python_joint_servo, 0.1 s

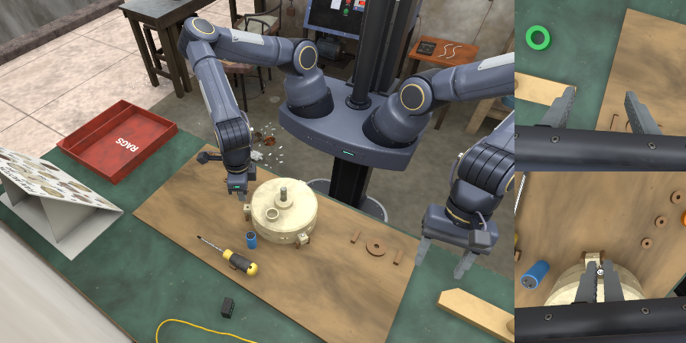R joints 19 57 51 90 116 -74 111, 510 -113 957, 0 -1 -100, -85 -52 1, 8. L joints 65 33 68 100 117 -59 32, 498 373 1045, 32 5 -95, 17 -99 0, 62. Torso joints 577. Base. Camera 916 270 1673, -52 -41 -75, -56 83 -7
right.servo_j([0.331, 0.994, 0.888, 1.569, 2.022, -1.289, 1.942])
right.gripper.move(0.008)
left.servo_j([1.127, 0.574, 1.186, 1.740, 2.049, -1.026, 0.554])
left.gripper.move(0.062)
torso.move(0.577)
base.move(0.000, 0.000, 0.000)

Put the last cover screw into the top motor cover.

right.servo_j([0.302, 1.028, 0.868, 1.546, 2.007, -1.266, 1.986])
right.gripper.move(0.000)
